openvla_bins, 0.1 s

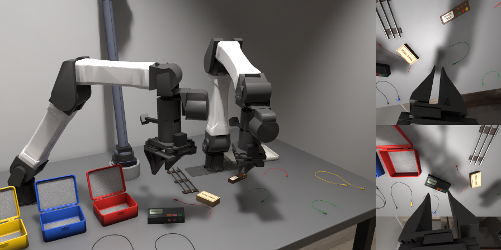R -72 113 927, 1 96 27, 74 -19 64, 40. L 155 127 1011, -3 94 35, 100 1 7, 15. Camera 532, 2 -95 -32

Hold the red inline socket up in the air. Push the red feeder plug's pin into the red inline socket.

125 139 143 129 120 131 136 133 126 130 128 106 119 50
